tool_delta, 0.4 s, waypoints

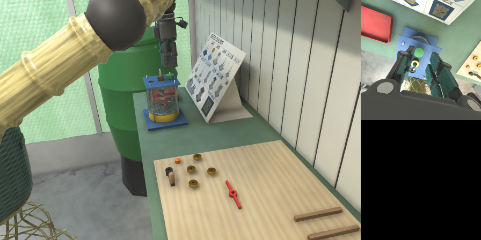R -62 312 1061, -1 100 0, 25 0 -97, 35. Base. Camera 555, -3 47 88, 100 6 0

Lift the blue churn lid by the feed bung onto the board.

R501495511501501501500 B500500501
